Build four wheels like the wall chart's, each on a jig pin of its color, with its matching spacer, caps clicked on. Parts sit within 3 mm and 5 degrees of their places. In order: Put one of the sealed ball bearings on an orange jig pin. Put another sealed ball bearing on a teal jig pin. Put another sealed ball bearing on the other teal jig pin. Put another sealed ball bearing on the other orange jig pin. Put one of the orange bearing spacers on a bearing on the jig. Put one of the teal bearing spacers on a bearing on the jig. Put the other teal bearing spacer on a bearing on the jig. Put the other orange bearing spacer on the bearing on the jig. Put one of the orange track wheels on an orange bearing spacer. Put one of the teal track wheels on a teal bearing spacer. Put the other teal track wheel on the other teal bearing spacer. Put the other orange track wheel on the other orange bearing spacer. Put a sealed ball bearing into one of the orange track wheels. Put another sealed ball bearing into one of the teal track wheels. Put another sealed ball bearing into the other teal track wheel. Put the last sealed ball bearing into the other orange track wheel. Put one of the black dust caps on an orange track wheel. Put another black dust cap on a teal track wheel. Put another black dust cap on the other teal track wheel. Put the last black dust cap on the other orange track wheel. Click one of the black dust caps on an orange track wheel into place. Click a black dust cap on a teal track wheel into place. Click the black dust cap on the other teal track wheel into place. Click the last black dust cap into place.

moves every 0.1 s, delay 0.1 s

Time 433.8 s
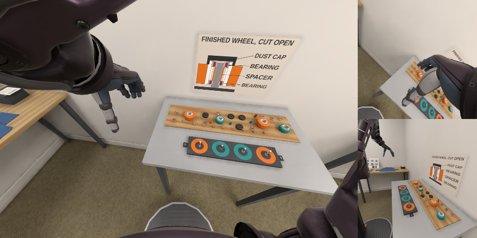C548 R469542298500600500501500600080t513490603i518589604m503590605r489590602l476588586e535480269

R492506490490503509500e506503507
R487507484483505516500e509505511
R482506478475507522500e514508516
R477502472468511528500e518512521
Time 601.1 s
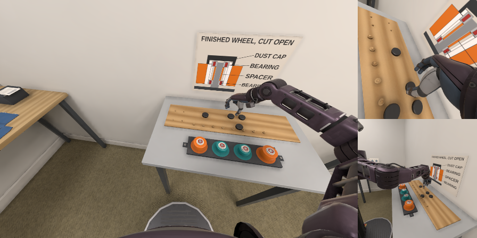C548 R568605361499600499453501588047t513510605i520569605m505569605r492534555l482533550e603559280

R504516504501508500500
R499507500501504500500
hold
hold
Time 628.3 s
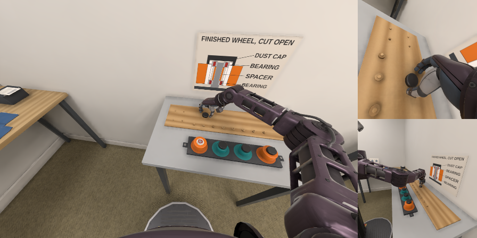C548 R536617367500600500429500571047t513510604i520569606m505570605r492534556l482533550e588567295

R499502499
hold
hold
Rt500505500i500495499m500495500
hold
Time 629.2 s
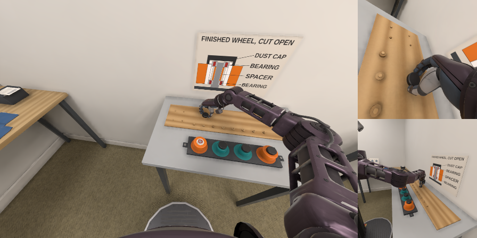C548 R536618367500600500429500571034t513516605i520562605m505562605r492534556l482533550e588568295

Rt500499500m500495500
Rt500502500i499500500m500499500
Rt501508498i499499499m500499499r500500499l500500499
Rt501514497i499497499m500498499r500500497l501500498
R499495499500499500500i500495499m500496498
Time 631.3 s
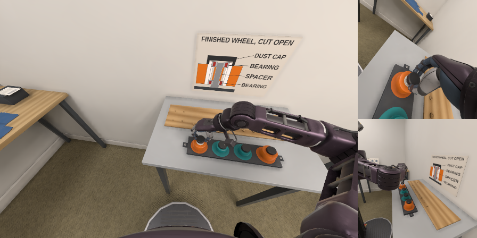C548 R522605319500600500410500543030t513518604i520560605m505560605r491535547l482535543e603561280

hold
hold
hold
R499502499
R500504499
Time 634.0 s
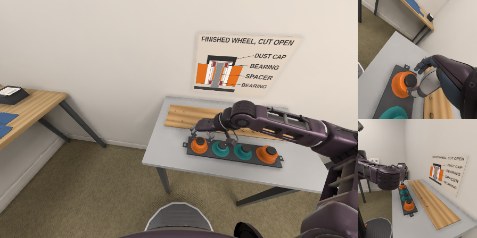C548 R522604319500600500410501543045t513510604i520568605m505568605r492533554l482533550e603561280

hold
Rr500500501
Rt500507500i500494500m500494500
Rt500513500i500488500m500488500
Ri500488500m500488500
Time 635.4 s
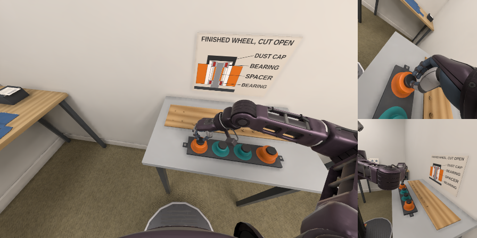C548 R522604319500600499410501543011t513528603i520552605m505552604r492534555l482533549e603561280

R498505500t500499500i500501500m500501500r500500501l500500501
R498506500t500503499i500498500m500498499r500500499l501500499
R499506499t500507498i499497499m500497499r500500498l501500498
R499506499t501508498i499496499m500496499
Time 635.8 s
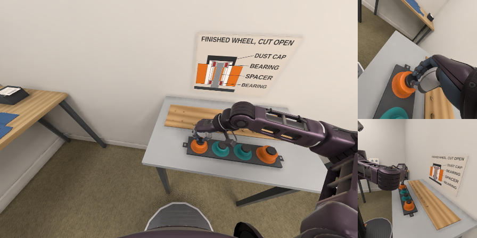C548 R522606319500600500410500543009t513529603i520551604m505551604r492534555l482533549e603562280

R500507499500500500500r500500498l501500498
R501509499t499492503i501502502m500504502r500500502l500500502
R501511499t499490504i501503502m500505503r500500502l500500502
R501513499t499488504i501504502m500506503
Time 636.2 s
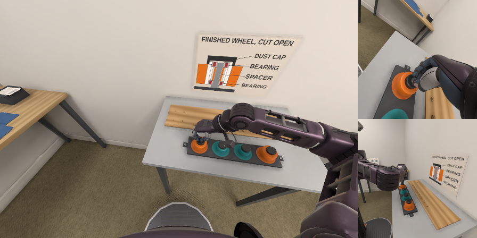C548 R522606319499600501409499543002t514534602i519549604m505549604r492534554l483533549e603562280

R502516499t498487503i501505502m501506502r500500501l500500501
R500501501500500500500t498485503i501506502m501507502
Rt498484503i501507502
Rt499485503m500506502
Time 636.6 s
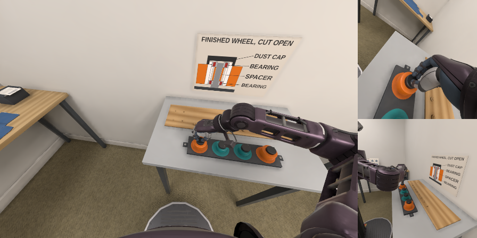C548 R522606319499600501410498543015t512526604i520553606m506554605r492534555l482533550e603562280

R499502500i500499500m500499500
Rt499492501m500497499
Rt499493501i500497499
R501500499t499495501
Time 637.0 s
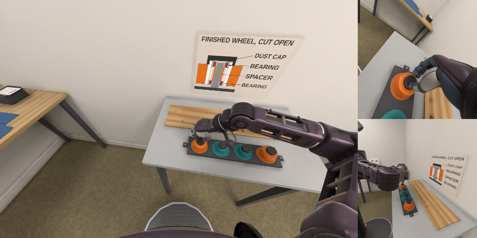C548 R522605319499600501410498543018t513523605i520554606m506554606r492534555l482533550e603562280

R500494499
R504492499t499498500
R511494498t500505499
R523498495t501507499
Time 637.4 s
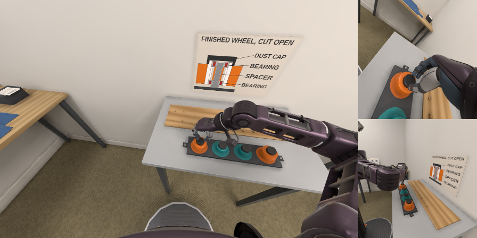C548 R523604319499600501410499543021t512519606i520552605m506553605r492534555l482533550e603561279

R536500493t501506499
R543501492
R542503493
R532505495
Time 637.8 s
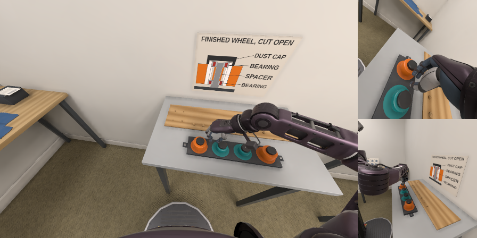C548 R538604317498600501410498543015t513526605i520552605m506553605r492534555l482533550e610559268

R518507497
R506506499
R501504500
hold
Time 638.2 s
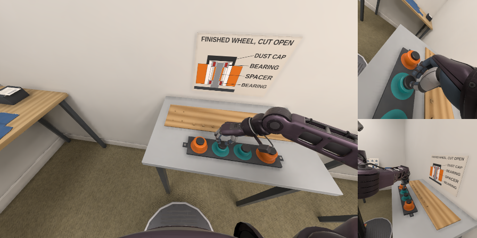C548 R545606315499600501409498542014t513526605i520552605m506553605r492534555l482533550e613557260

hold
hold
R499501499499500499500
R500503498
R501504499499500499500
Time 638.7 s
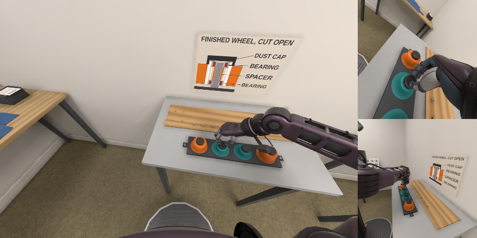C548 R545607315499600500409499543014t513526605i520552605m506553605r492534555l482533550e613557260

R501505499
R500506499
R499508499m499499500
R500510500i499500500
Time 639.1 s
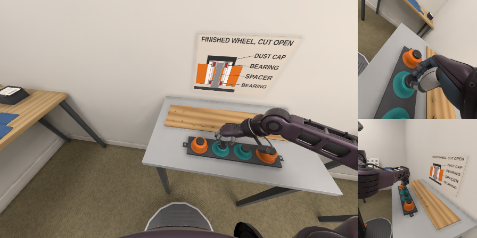C548 R546608315500600500410500543014t513526605i520553605m506553605r492534555l482533550e613558260

R500512500
R500514500m500500501
R500501502500500500500
R500501501499500500500
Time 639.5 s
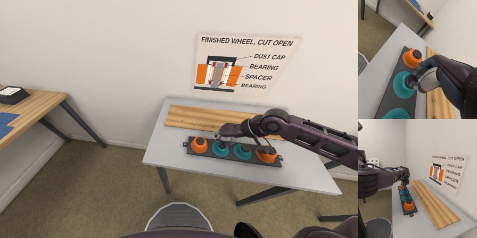C548 R546608316500600501410500543014t512526604i520553605m505552605r492534555l482533550e613558261

Ri500499500
hold
hold
hold
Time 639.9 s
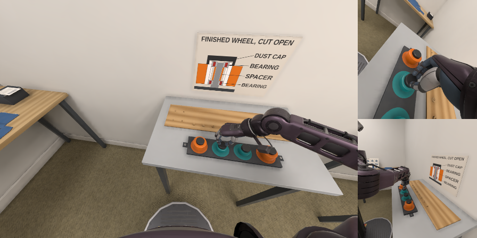C548 R546608315500600500410500543014t512525605i519553605m505552605r492534555l482533550e613558260

R499496499t500501500i501500500
R500491498m501501500
R507491498500504499500
R516495497500508499500
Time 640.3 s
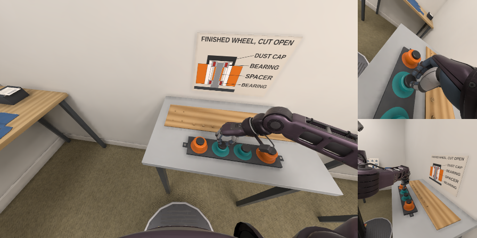C548 R546606315500600500410500543014t513526605i520553605m506553605r492534555l482533550e613557260

R529498495500512500500
R539500493500515500500m499499500
R542501493500517500500
R538501494500516500500
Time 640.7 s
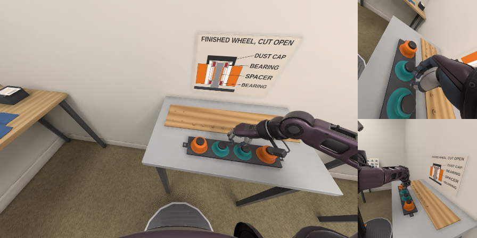C548 R559605313500600500419500559014t513526605i520553605m505553605r492534555l482533550e616553249

R525501496500512500500
R513502497500508499500
R504502499
hold
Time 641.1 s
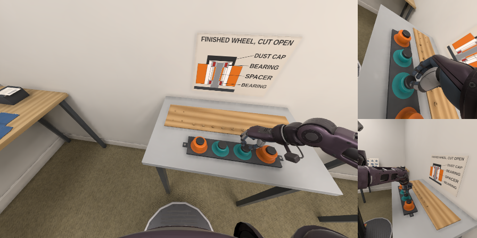C548 R569606311500600500429500571013t513526605i520553605m505552605r492534555l482533550e617550239

hold
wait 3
R499500501
hold
hold
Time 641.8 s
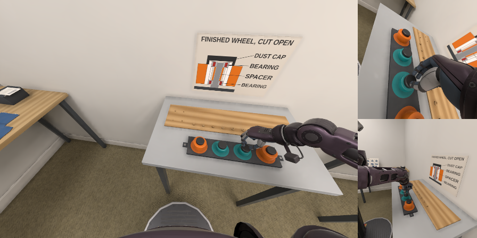C548 R569606312501600500429500571013t513526605i520553605m505552605r492534555l482533550e617550239

R498500500
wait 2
R499501500
R499503500500500501500
R499505500
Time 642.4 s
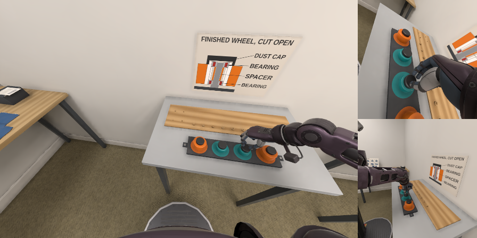C548 R569606312501600500429500571013t513526605i520553605m505552605r492534555l482533550e617550239

R499506500
R499506500
R499508500
R499510500m501501500
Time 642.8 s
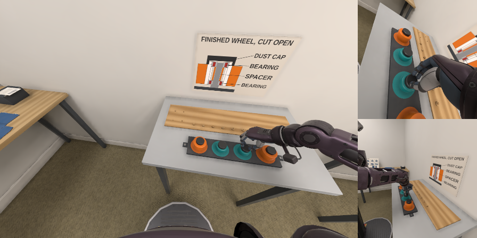C548 R569608312500600500429499571014t512526605i520553605m505552605r492534555l482533550e617550240

R500512499
R500514500
R500501502500500500500m500502501
R499501501499500500500i499499500m500502502
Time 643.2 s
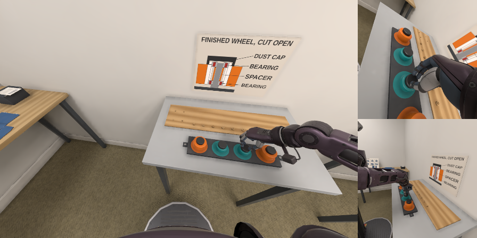C548 R569608312500600501430499571014t512526604i520553605m506552604r492534555l482533550e617550241

Rt501499500
Rm500500501
hold
hold
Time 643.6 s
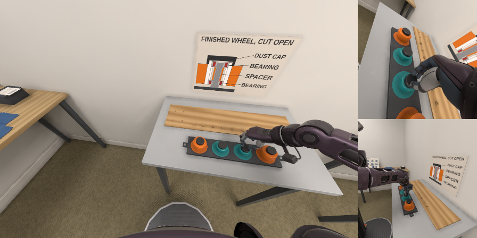C548 R569608312500600500430500571014t512526604i520552605m505553605r492534555l482533550e617550240

R500496499
R501491498499501500500
R506488498500504500500m500500499
R513489498500508500500
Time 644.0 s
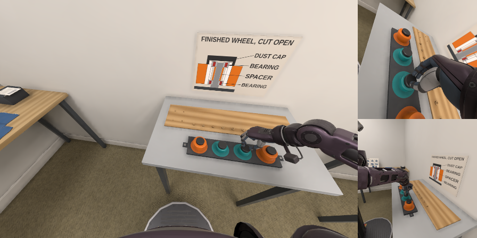C548 R569606311500600500430500571014t513526604i520552605m505553606r492534555l482533550e617549239

R527493496500512500500
R539497494500515500500
R543500493500516500500
R540501493500516500500
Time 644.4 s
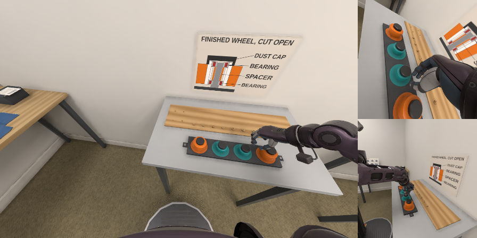C548 R580603310499600500442500581014t513526604i520552605m505553605r492534555l482533550e617546231

R528502496500512499500
R514502498500508499500
R504502499
hold
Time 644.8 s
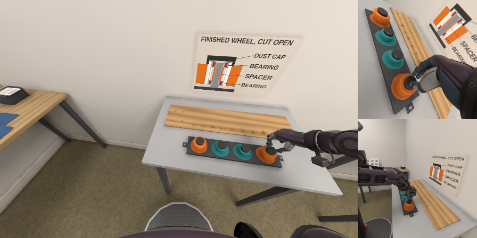C548 R592604308500600500457500590014t513526604i520552605m505553605r492534555l482533550e616543225

hold
R499500501
hold
R499501501
R499503501
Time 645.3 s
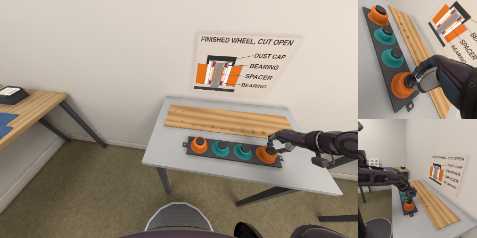C548 R592604308500600500458500591014t513526604i520552605m505553605r492534555l482533550e616543225

R499505501
R499506501
R499506500
R499508500499500500500t499501500
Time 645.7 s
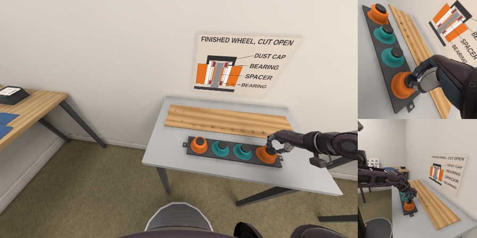C548 R593606308500600500458500591014t513525604i520552605m505553605r492534555l482533550e616543226

R499510500i501500500
R500512500m500500501
R500514500
R500501502500500500500
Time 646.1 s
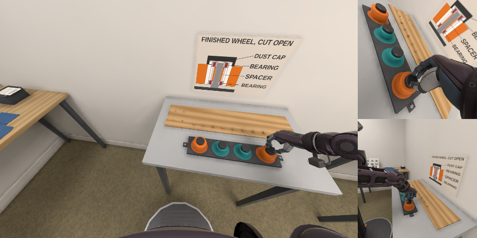C548 R593606309500600500458500591014t513526604i520553606m505553605r492534555l482533550e616543227

R500501501499500500500t500501501
Rm500500501
hold
Ri499500500
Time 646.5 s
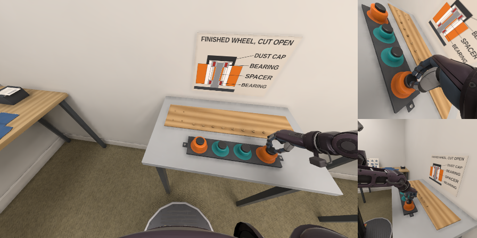C548 R593606309500600500458500591014t513526605i521552606m505553605r492534555l482533550e616543226

hold
hold
R499497500
R498492499
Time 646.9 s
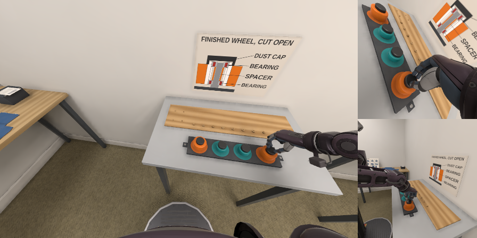C548 R593606309500600500458500591013t513527605i520553605m505553606r492534555l482533550e616543226

R498490500
R498491500
R499495501
hold
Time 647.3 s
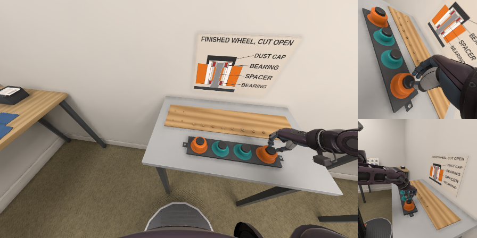C548 R592602308500600500458500591013t513527605i520553605m505553606r492534555l482533550e616542225

hold
hold
R495492506t500497500i500502500m500502500
R491484514t500486500i500514500m500514500
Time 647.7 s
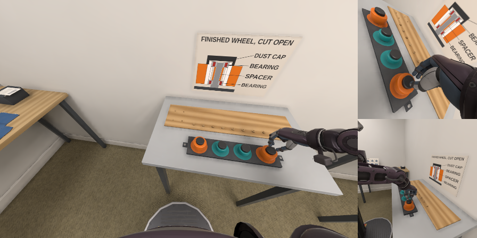C548 R592602308500600500458500591014t513527605i520553605m505553606r492534555l482533550e616542225

R487474524t500474500i500525500m500524500
R484469529t500476499i500524499m500524499
R487473524i500515499
R492483514m500506499
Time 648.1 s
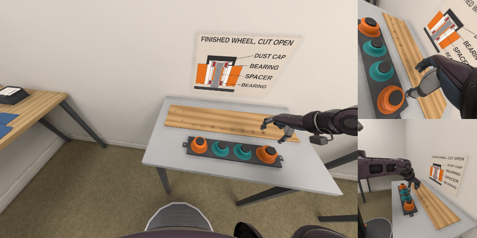C548 R587591318500600500458500591063t512502605i520578605m505577606r492534555l482533550e617545233

R496492506
hold
hold
hold
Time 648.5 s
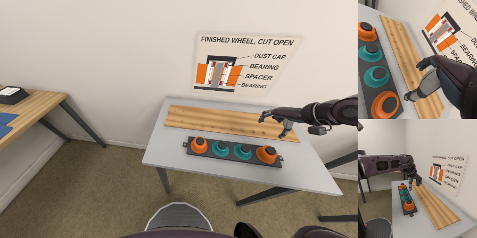C548 R586588320500600500458500591070t512498604i520581605m505581605r492534555l482533550e617547237

hold
hold
hold
hold
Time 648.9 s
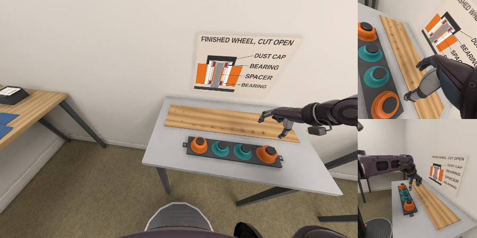C548 R586588320500600500458500591070t512498604i520581605m505581605r492534555l482533550e617547237

hold
hold
hold
hold
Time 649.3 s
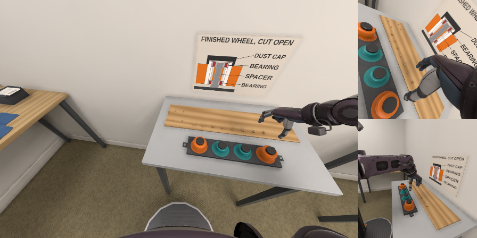C548 R586588320500600500458500591070t512498604i520581605m505581605r492534555l482533550e617547237

done
